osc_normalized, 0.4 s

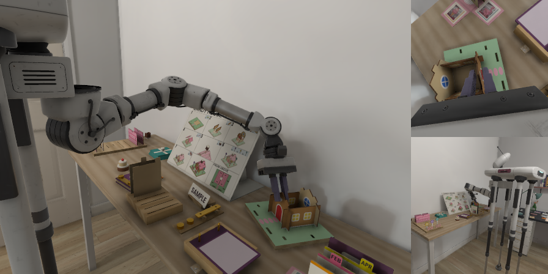R 769 -225 913, -16 -50 -85, -96 29 0, 17. Base. Camera 210 -676 1301, 50 82 -29, 86 -51 4

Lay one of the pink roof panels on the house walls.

[0.007, 0.010, 0.078, 0.000, 0.000, 0.000, 0.69, 0.000, 0.000, 0.000]
